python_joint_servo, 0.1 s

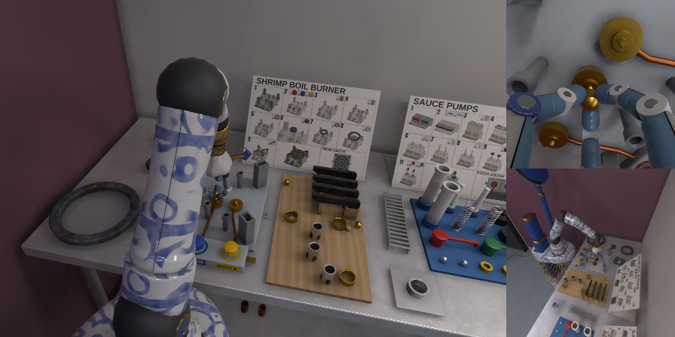R joints 10 26 17 107 -10 49 -169, 499 26 60, 0 -1 -100, -100 -3 0, 11, tips 0 -14 146, 11 6 146, -12 7 146. Torso joints 448. Base. Camera -159 -168 701, 77 11 -62, 18 -98 6
arm.servo_j([0.180, 0.448, 0.302, 1.862, -0.180, 0.860, -2.956])
arm.gripper.move(0.011)
arm.move_thumb(0.000, -0.014, 0.146)
arm.move_index(0.011, 0.006, 0.146)
arm.move_middle(-0.012, 0.007, 0.146)
torso.move(0.448)
base.move(0.000, 0.000, 0.000)

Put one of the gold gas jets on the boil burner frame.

arm.servo_j([0.181, 0.450, 0.301, 1.863, -0.179, 0.857, -2.955])
arm.gripper.move(0.000)
arm.move_thumb(0.000, -0.002, 0.140)
arm.move_index(-0.004, -0.003, 0.136)
arm.move_middle(0.003, -0.002, 0.136)
